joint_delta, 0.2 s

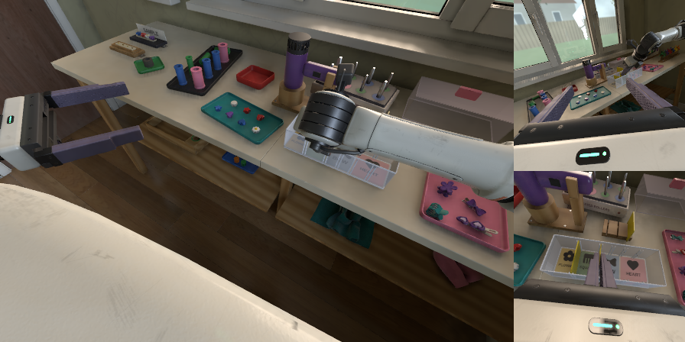R joints 82 5 -90 92 -143 92 93, 575 30 53, 71 -8 -70, -11 -99 0, 4. L joints -26 24 67 124 119 -78 124, 339 391 179, 81 -59 -7, -59 -80 -6, 128. Torso joints 210. Base. Head 25 52. Camera 138 32 423, 56 27 -78, 43 -90 0

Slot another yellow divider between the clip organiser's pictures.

R500500499499499499501514 B500500500
